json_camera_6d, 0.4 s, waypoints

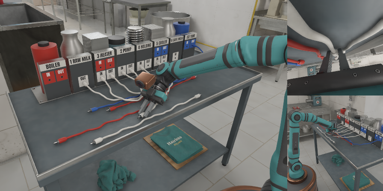R -2 80 950, -50 83 -23, 78 33 -53, 18. Camera 568, 2 -86 -51
{"arm": {"position": [-0.002, 0.080, 0.950], "rotation": [0.367, 0.444, 0.818, 0.783, 0.327, -0.529], "gripper": 0.018}}

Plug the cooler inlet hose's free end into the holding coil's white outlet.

{"arm": {"position": [-0.001, 0.071, 0.948], "rotation": [0.369, 0.443, 0.817, 0.783, 0.325, -0.530], "gripper": 0.000}}
